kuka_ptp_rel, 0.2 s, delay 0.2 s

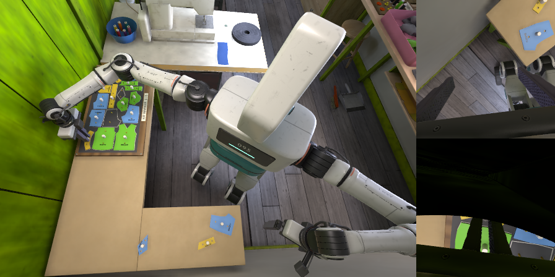R joints 84 86 -92 67 -87 82 -143, 364 -664 38, 0 0 -100, -83 -56 0, 12. L joints 143 70 -121 133 -65 93 -121, 300 280 200, 0 0 -100, 0 -100 0, 128. Torso joints 297. Base. Camera 440 -27 958, -39 -14 -91, -51 86 9

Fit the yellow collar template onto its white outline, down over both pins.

R: GRIP(26.8)
